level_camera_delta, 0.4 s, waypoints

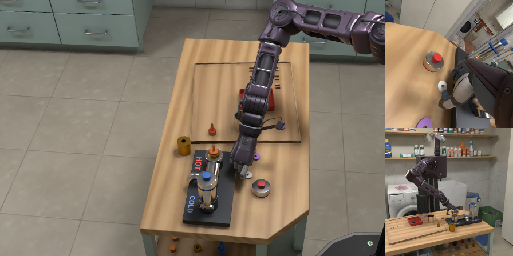R 85 1297 1079, 0 100 0, -41 0 -91, 24, tips 13 14 90, 13 65 92, 5 36 62, -8 34 56, -18 33 50. Base. Camera 1319, -4 72 70, 100 6 0

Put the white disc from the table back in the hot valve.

R499523501500500500499t500500500m500500500r500500499l500500500 B500500500
